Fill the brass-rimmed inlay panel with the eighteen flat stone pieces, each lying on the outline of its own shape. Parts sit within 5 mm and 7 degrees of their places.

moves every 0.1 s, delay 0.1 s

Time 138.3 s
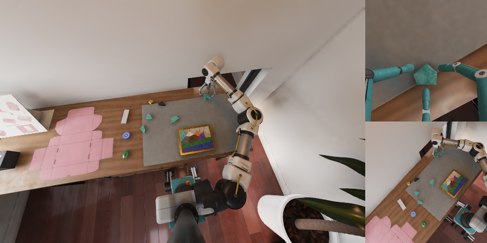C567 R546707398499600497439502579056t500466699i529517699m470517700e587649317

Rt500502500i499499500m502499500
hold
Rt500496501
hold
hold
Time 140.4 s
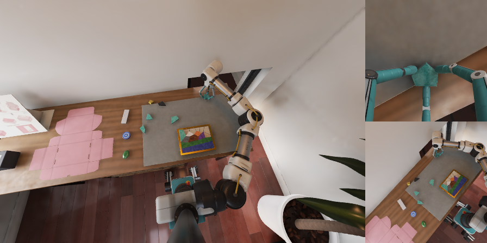C567 R546713399500600500438500579040t500473699i522512700m477513700e588652317

R499499499t500509498i489494497m513492496
Rt500515496i482490494m521488494
R499497499m519489494
R499490498t500510497i486493495m516491495
R498481497500499500500
R496472492501493500500e501487500
R493468484501483500500
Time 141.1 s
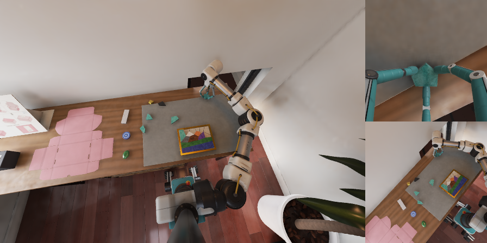C567 R546711399500600500438500578037t500475699i521511699m478513700e588650317

R487470470500468500500
R483474458500454499500
R478481449500444499500t500511497i484493495m516490494
R477487445500439499500t500513497i482492495m519488494e522499487
R476492443500437500500t500514496i480491493m521487492e522500487
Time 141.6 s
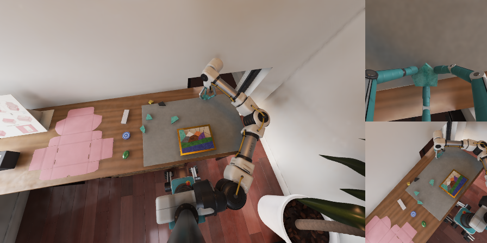C567 R540701386500600501408500539037t500475699i521512699m478513699e595647313

R476496443499437500500t500515496i479490493m522487492e519501488
R476498443499436500500t500512497i482492495m519489494e516503490
R476498443499436500500t500510497i485493495m517490494e514504491
R476498443499436500500t500509498i486494496m516490495e512504492
R476499443499436500500e509504494
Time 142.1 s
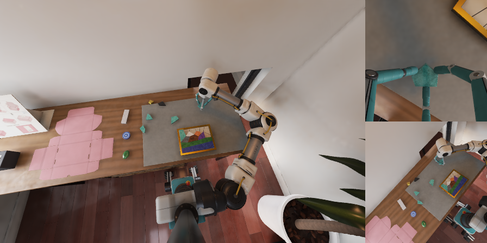C567 R531700365500600501409500458037t500475698i521512699m478513699e602648308

R476499443499436499500e506503496
R476500443499436499500e505504497
R476500443500436500500e503504498
R476502443499437500500e502504499
R476505443499437500500m516491495e501505500
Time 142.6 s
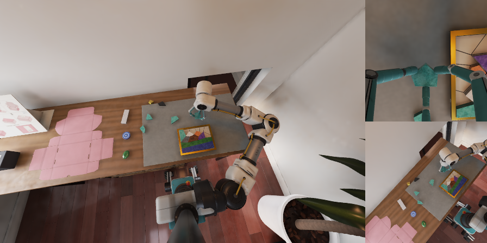C567 R522700344500600501472501404037t500475699i521512699m478513700e603649307

R477509445499438500500
R480513453500447500500
R485515464500460500500t500512497i483493495m519490494
R490512477499475500500t500510498i485495496m516491495
hold
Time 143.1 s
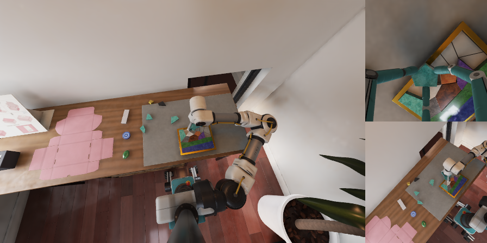C567 R515705326500600501542501409037t500475699i521512699m478513700e602652309

hold
Rm517491495
hold
hold
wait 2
R501500499
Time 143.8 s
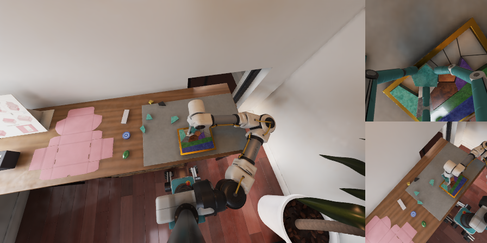C567 R514706324500600500548499412037t500475699i520512699m478513700e602652309

R502501499500499499500
hold
R501502498
R500502498
R499503498
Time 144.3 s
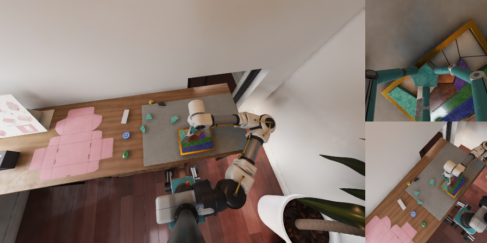C567 R515707324501600499549499413037t500475699i520512699m478513700e602653309

R499502498
R499501497499500500500
R500500497498500501500
R501501499496500503500
R501501500494500505500
